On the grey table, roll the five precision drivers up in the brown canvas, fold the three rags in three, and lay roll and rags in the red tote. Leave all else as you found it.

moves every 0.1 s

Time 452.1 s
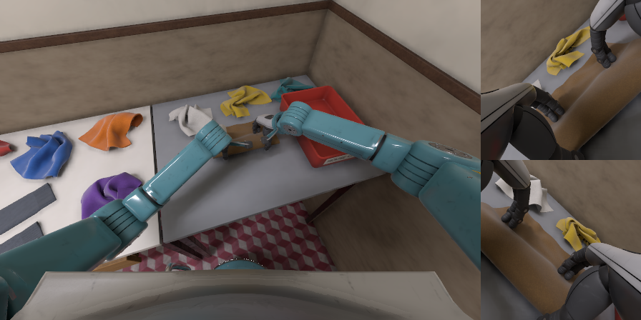C558 R522637358493600500460497592070t515505624i521590625m504590625e590576290 L488636347506600503520502402063t515491624i521412626m504414626e439602270 E500557

Rt500502500 L501500500t500498500i500501500m500503500
Rt500506500i500497500m500498500 L501500499i500504500m500503500
Rt500501500i500498500 Li500504500
Rt500503500i500497500
Rt500507500i500495500m500497500 Lt500498500i500499500m500502500
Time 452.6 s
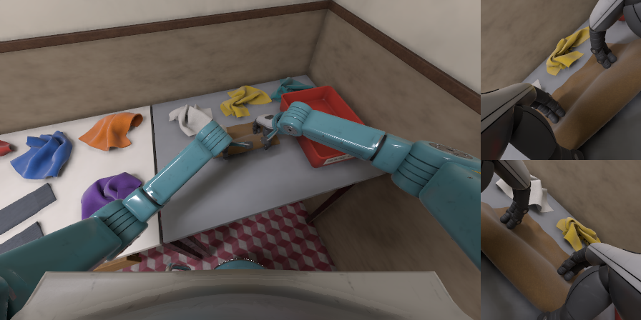C558 R522637358493600500460497592066t515508624i521588625m504588625e590576290 L488636346506600503520502402057t515489624i521416626m504417626e439602270 E500557

Rt500507500 Lt500493500i500501500m500503500
Rt500504500m500497500 Lt501489499i500504499m500505499
Rt500502500i500497500m500497500
Rt501500500i500498500m500498500 Lt500492499i500506499m500505499
R501500499t500498500i500499500m500499500 Lt500496500i500504500m500504500
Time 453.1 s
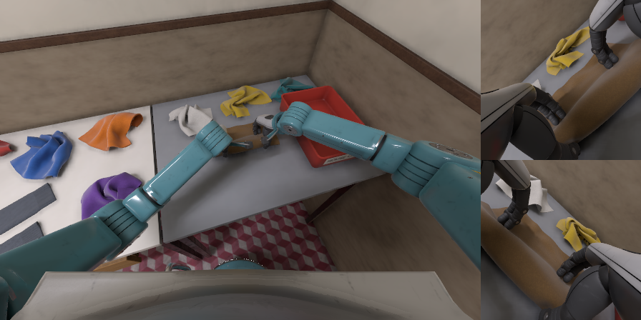C558 R522637358493600500460497592056t515513624i521584625m504584625e590576290 L488636346506600503520502402042t516478624i521421625m504422625e439602270 E500557

Rt500495500i500502500m500501500 Lt500499500i500502500
Rt500495500 Lm500503500
hold
Rt500499500i500499500m500499500 Lt500501500
Rt500501500 Lt500502500
Rt500501500 Lt500504500m500499500
